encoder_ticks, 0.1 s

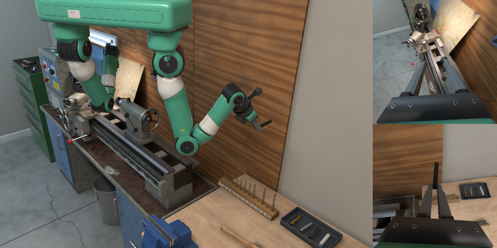R joints 64 4 143 -152 111 -7, 244 -453 371, 62 -26 -74, -55 -82 -17, 11. L joints 11 20 134 151 107 18, 388 389 439, 52 57 -63, 75 -66 3, 48. Torso joints 635. Base. Camera -823 -666 919, 80 39 -45, 44 -90 0
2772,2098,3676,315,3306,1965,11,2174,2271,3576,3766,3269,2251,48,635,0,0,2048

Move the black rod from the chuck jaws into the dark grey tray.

2771,2097,3677,315,3306,1965,0,2174,2271,3576,3767,3269,2250,48,635,-2,-17,2051
